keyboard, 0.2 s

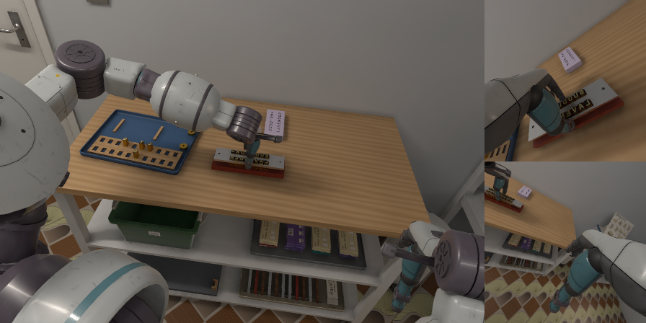R 355 593 328, 0 100 0, 43 0 90, 119, tips 21 -13 152, 30 130 154, 6 130 155. L 74 782 843, 0 100 0, -11 0 -99, 34, tips 21 -21 153, 21 -95 155, 9 -55 80. Base. Camera 831, 4 69 72, 100 -6 0

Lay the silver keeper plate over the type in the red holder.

L> f1 w1 x15
